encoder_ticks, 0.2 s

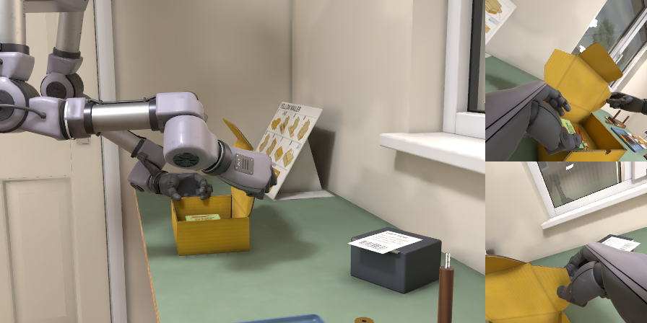R joints -8 6 101 56 -50 7, 452 -135 958, 7 81 -58, 100 -9 0, 8, tips 15 35 124, 22 59 125, 5 57 125, -11 40 66, -27 37 60. L joints -21 9 77 126 -49 -58, 300 95 880, 22 -94 -24, -97 -18 -17, 44, tips 19 -17 125, 23 -76 125, 5 -76 125, -11 -40 66, -27 -37 60. Torso joints 725. Base. Camera 431 -1254 1180, 0 99 -16, 100 0 -1
1953,2111,3193,2684,1484,2126,8,15,35,124,22,59,125,5,57,125,-11,40,66,-27,37,60,1812,2149,2921,3481,1491,1389,44,19,-17,125,23,-76,125,5,-76,125,-11,-40,66,-27,-37,60,725,0,0,2048

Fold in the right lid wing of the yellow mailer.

1948,2112,3199,2684,1484,2128,1,15,39,124,22,55,125,5,52,125,-11,41,66,-27,38,59,1820,2147,2887,3492,1480,1361,50,1,-11,123,23,-77,125,5,-76,125,-11,-39,66,-27,-38,60,724,0,0,2048
